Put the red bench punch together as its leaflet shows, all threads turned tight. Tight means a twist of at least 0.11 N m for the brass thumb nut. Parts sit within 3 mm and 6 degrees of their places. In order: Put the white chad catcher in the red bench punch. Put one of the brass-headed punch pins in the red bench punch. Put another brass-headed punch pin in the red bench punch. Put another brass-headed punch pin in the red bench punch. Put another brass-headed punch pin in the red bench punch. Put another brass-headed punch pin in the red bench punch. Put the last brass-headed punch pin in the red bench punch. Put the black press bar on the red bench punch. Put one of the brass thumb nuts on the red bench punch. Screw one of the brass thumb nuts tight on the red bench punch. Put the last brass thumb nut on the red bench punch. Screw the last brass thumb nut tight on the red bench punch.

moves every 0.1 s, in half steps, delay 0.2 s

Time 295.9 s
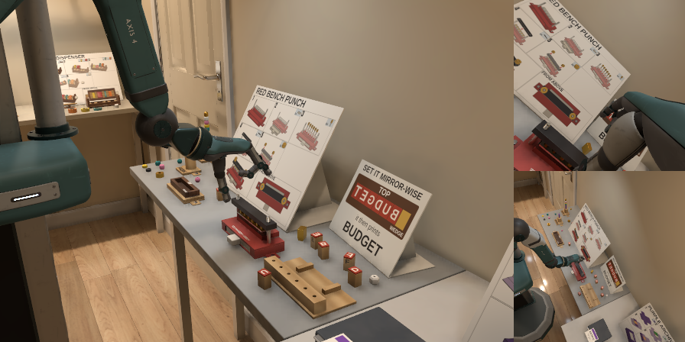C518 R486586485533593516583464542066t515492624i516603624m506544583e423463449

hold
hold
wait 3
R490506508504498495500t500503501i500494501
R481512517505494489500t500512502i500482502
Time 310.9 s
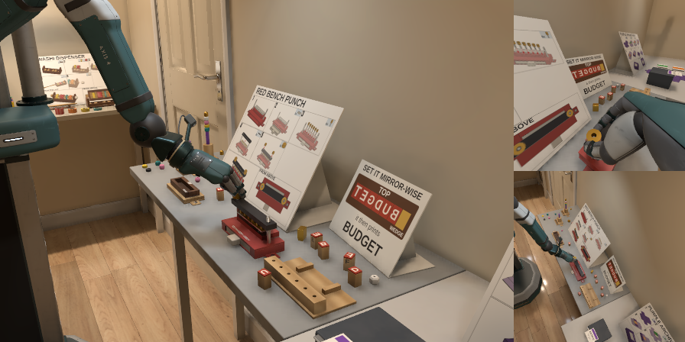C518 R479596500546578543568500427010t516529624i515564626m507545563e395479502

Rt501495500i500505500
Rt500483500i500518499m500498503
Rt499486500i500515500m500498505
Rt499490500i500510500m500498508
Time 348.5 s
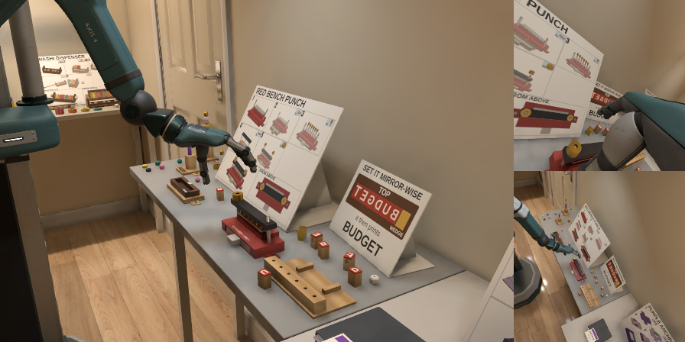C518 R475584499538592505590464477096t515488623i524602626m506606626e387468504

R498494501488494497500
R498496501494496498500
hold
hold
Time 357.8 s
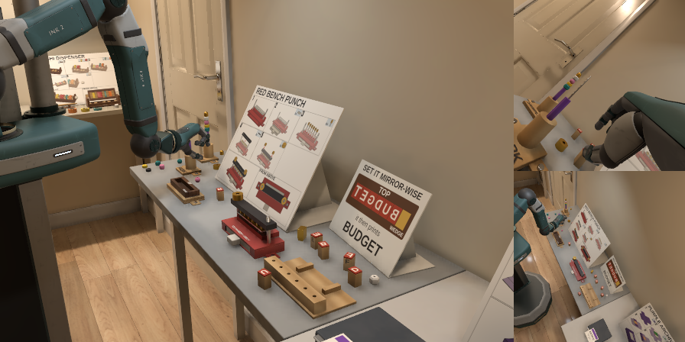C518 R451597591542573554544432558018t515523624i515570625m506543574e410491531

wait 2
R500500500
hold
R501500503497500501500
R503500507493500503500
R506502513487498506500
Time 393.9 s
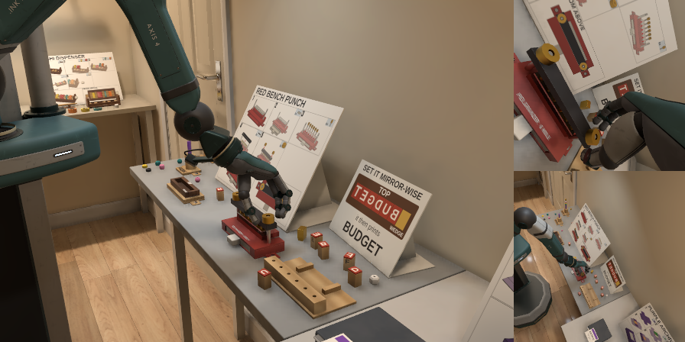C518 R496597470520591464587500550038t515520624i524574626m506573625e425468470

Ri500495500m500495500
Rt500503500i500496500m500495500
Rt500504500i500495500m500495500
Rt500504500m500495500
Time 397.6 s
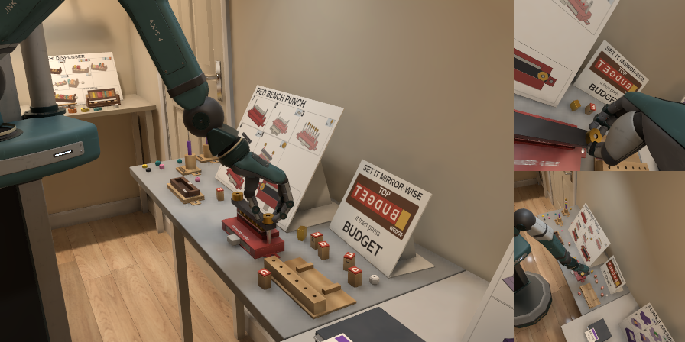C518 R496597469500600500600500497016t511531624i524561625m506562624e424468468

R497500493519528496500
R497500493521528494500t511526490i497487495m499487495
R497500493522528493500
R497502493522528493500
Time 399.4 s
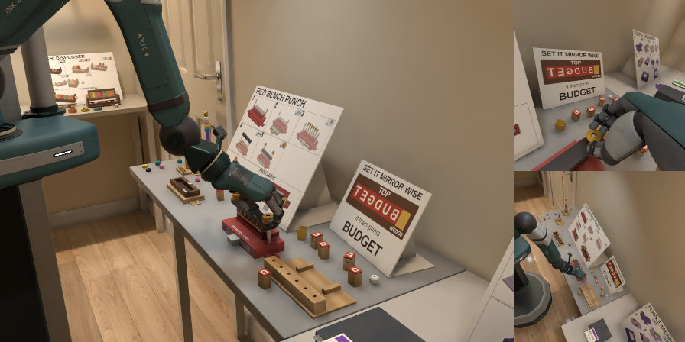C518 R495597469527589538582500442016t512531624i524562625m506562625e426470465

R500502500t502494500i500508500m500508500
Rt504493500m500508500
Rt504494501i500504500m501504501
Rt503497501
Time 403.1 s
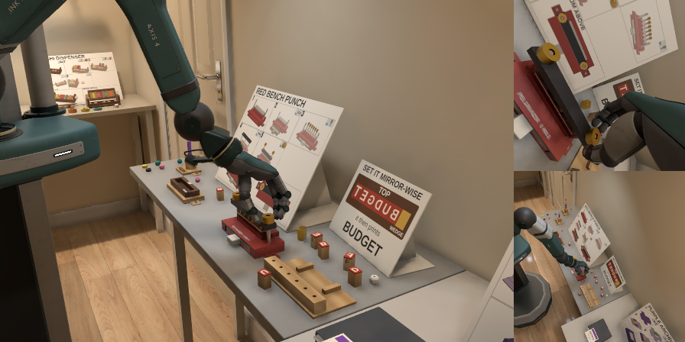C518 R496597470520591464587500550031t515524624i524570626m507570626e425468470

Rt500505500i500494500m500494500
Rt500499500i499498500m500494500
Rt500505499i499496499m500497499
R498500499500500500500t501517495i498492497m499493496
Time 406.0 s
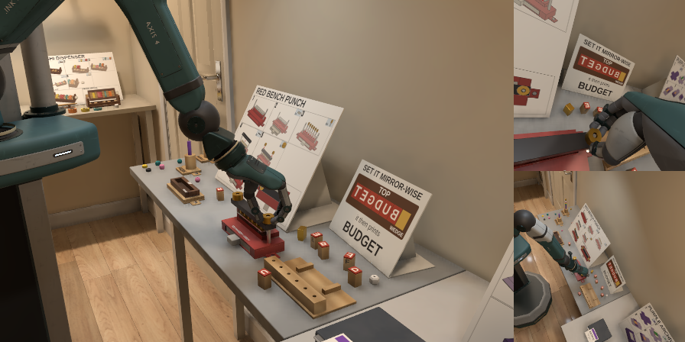C518 R496598469503599515597500476013t508533623i524561625m506561625e425468466

Rt518528488
R500498500501502498500
R500498500504506498500t519528488
R499498497508512498500
R499500497512518496500
R499500497516522494500t520528488i496483494
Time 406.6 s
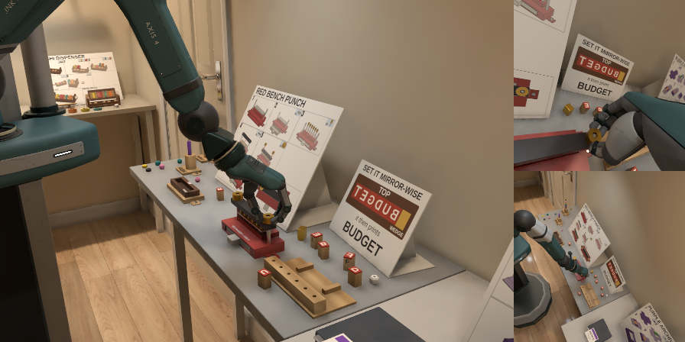C518 R496598469504599516597500475013t509533623i525561625m506561625e424468466

R498500496517524492500
R498500496519524493500
R497500498520524492500
R497502498518524491500
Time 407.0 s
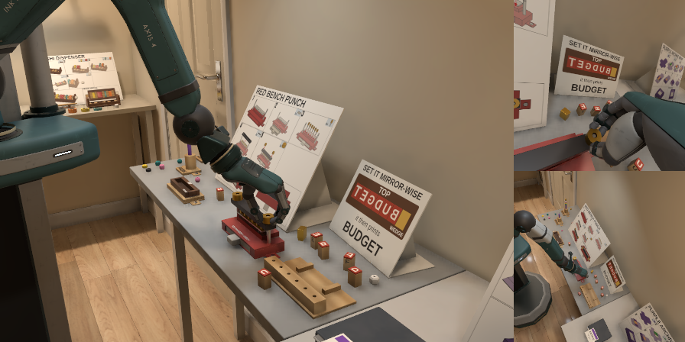C518 R496597469511596525592499462013t508533623i524561626m506561625e425468466

R497502498518522491500
R498502499516518491500i497481492m499486494
R500502500512512493500
R502502501507508497500
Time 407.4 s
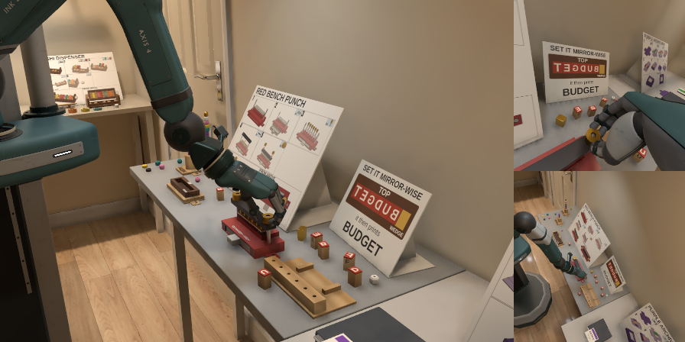C518 R495597468521591534585500447012t507534622i524562626m506561625e425469465

hold
hold
R502500504501500498500t514520493i496485494m500491496
Rt506507499i499495499m500497499
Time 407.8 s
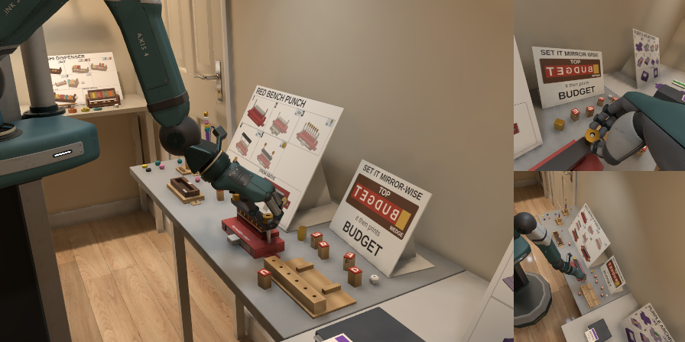C518 R495597468526589537582500442011t508535622i525562626m506560625e426470465

Rt500499500i500501500m500501500
Rt500497500i501503500m500504500
Rt501495500i500505499m500506500
Rt506487501i500510499m501513500
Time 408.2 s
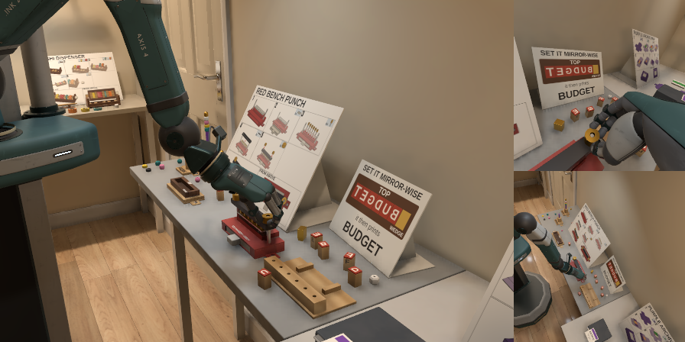C518 R495597468527589538581500442012t506534622i525563626m505560625e426470465

Rt510487502i499508500
Ri499505500m501506501
Rt504498501i499500500
hold
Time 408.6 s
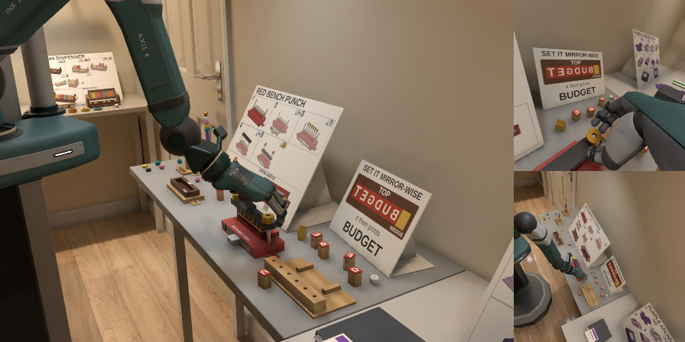C518 R496597469527589538582500442033t511523623i525572625m506571625e426470465

R500498500t500496500i500506500m500505500
R500484500t500483500i500518500m500518500
R499470502497498498500t500483500
R496464499491492492500
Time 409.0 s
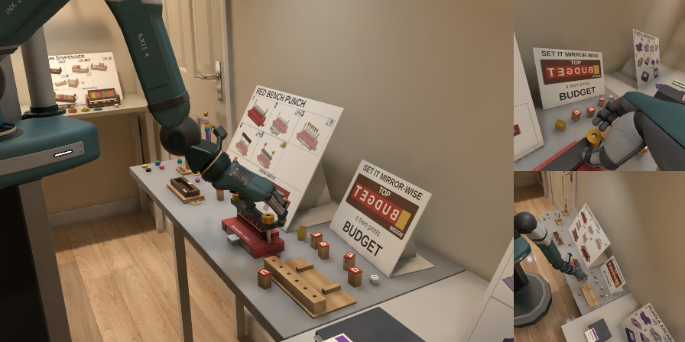C518 R496597469527589538582500442041t515519624i524575626m507575626e426470465

R493466500486488486500
R494468498482484481500
R493470500478482478500i500501500
R493468500477482477500
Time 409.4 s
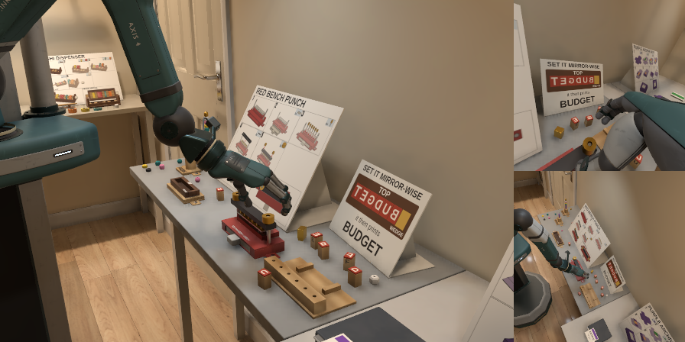C518 R495590468531589533585490448071t515504624i524590625m507590626e422466465

R492468502477484477500
R490470501474484478500
R490472501474486478500
R493470500474486478500
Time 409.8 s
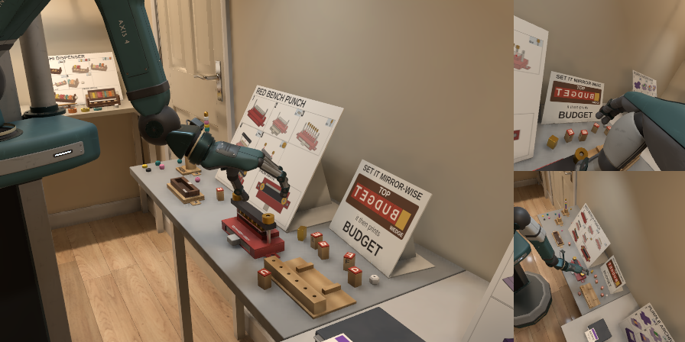C518 R494584468542588522587469461072t515503624i524591626m507591626e420463465

R493470500474488478500
R490472501474490478500
R490472501474490478500
R493474500474492478500
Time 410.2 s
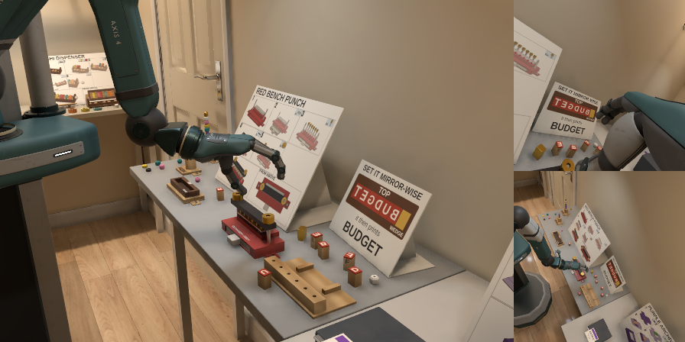C518 R492577467554584510583449478072t515503624i524591626m507591626e419463466

R493476500476492479500
R494482501481494485500
R497486501488496489500
hold
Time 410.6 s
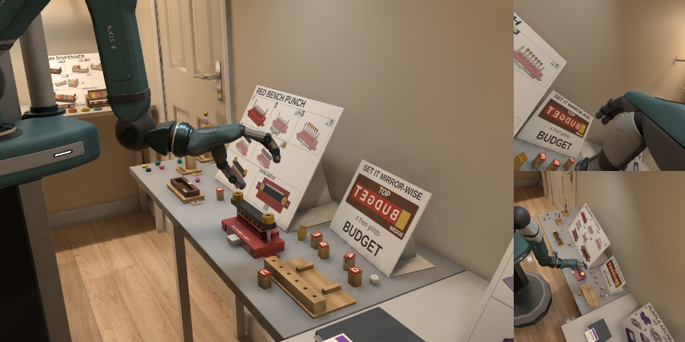C518 R491572467565576499575435493072t515503624i524591626m507591626e420463466

R498498499
R498500499500500500500
hold
R500500500
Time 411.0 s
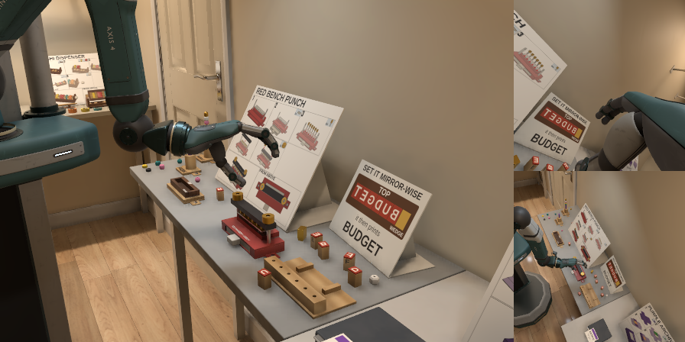C518 R491570467568573497573432496072t515503624i524591626m507591626e420464466

hold
hold
hold
hold
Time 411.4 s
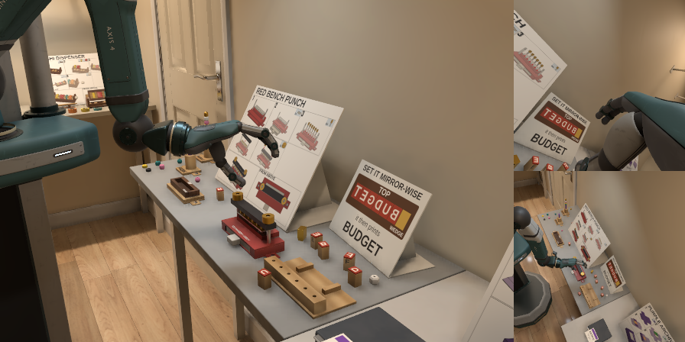C518 R491570467568573497573432496072t515503624i524591626m507591626e420464466

hold
hold
hold
hold
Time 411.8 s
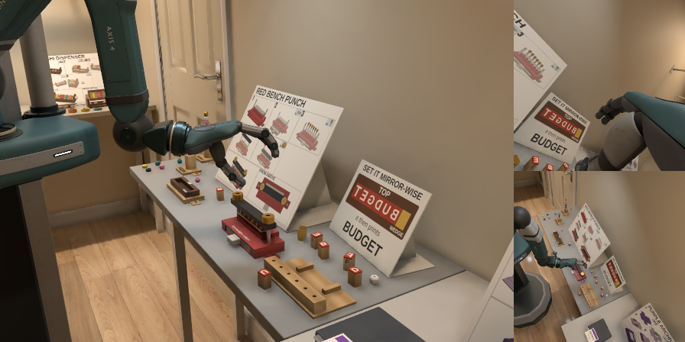C518 R491570467568573497573432496072t515503624i524591626m507591626e420464466

done
